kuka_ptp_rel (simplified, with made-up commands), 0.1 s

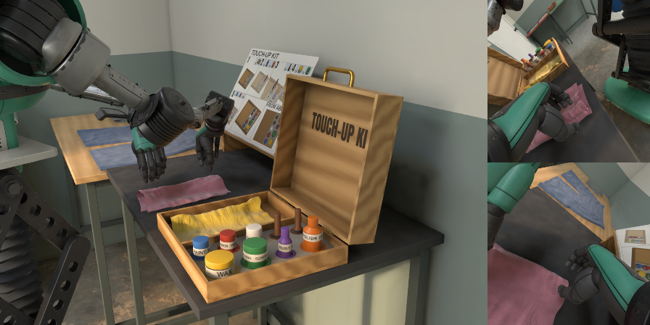R joints 47 13 -46 57 63 -59 -44, 562 -28 67, -1 -2 -100, 43 90 -2, 40, tips 15 19 124, 21 74 125, 4 75 125, -13 75 122, -28 77 110. L joints 57 36 -82 85 -78 61 103, 394 46 66, -1 -2 -100, 38 92 -2, 40, tips 15 -20 124, 21 -74 126, 4 -75 126, -13 -75 121, -27 -77 109. Torso joints 385. Base. Camera -354 -1016 509, 70 64 -31, 67 -75 -3

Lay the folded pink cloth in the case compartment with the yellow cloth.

R: PTP_REL {A1 -0.03, A2 -0.26, A3 -0.01, A4 -0.62, A5 0.04, A6 0.31, A7 -0.40}
R: GRIP(42.5)
L: PTP_REL {A1 -0.19, A2 -0.35, A3 -0.07, A4 -0.52, A5 -0.04, A6 -0.16, A7 -0.27}
L: GRIP(49.6)
